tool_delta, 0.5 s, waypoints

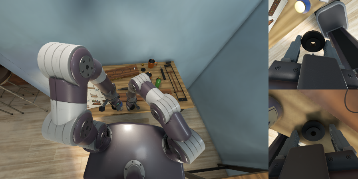R -23 869 369, 0 100 0, 66 0 75, 78. L -133 641 277, 0 100 0, 75 0 -66, 57. Base. Camera 886, 0 84 54, 100 0 0

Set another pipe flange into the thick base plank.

R500501503500500500466 L500500500500500500487
